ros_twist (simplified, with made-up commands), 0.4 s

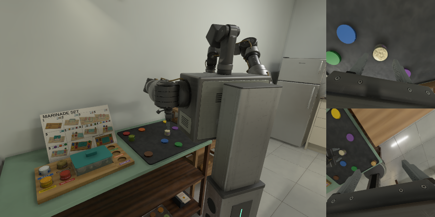R 561 -279 1179, 0 0 -100, 0 -100 0, 110. L 592 53 861, 0 0 -100, 97 -26 0, 66. Base. Camera -564 490 1402, 90 -31 -30, -31 -95 3

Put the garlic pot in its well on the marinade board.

right_twist: {linear: {x: 0.000, y: 0.000, z: 0.000}, angular: {x: 0.00, y: 0.00, z: 0.00}}
right_gripper: {position: 0.110}
left_twist: {linear: {x: -0.003, y: 0.009, z: -0.091}, angular: {x: 0.00, y: 0.00, z: 0.00}}
left_gripper: {position: 0.066}
cmd_vel: {linear: {x: 0.000, y: 0.000}, angular: {z: 0.000}}
